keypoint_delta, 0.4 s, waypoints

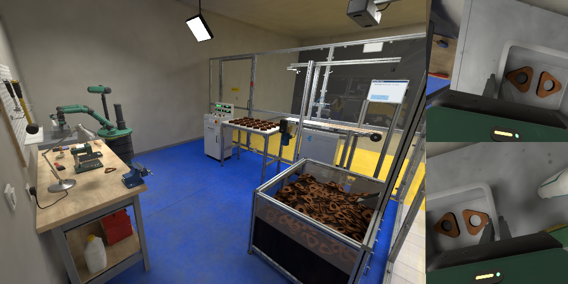R -2162 658 2479, -12 98 -13, -67 2 74, 13. L -1969 658 2267, -14 98 -10, -67 -2 74, 13. Base. Camera 1647, 0 33 94, 100 0 0

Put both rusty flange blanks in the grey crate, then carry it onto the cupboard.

R500499500522500476478501525 L500499500478500525522501476 B500500500
